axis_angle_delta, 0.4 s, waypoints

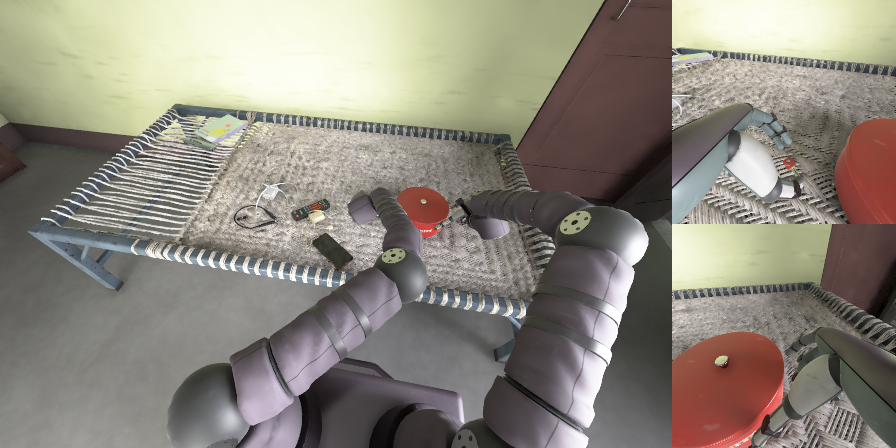R 775 -269 508, 31 48 -82, 86 -52 2, 82, tips 15 -25 137, 15 109 141, 7 35 80, -9 32 70, -22 32 63. L 787 -5 490, 37 -44 -82, -79 -61 -2, 50, tips 15 -9 139, 24 -74 140, 7 -75 141, -9 -32 70, -22 -32 62. Camera 49 12 1265, 63 12 -77, 18 -98 0

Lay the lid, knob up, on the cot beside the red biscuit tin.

right position: 0.0 0.0 0.0; gripper: 8.1; thumb: 0.0 0.0 0.1; index: 0.0 0.1 0.0; middle: 0.0 0.0 0.0; ring: 0.0 0.0 -0.1; little: 0.0 0.0 -0.1
left position: 0.0 0.1 0.1; rotation: 0.76 0.43 -0.49 0.1; gripper: 5.5; thumb: -0.1 0.8 0.2; index: -0.2 -1.1 0.2; middle: -0.2 1.4 -0.8; ring: 0.0 0.0 0.0; little: 0.0 0.0 0.0
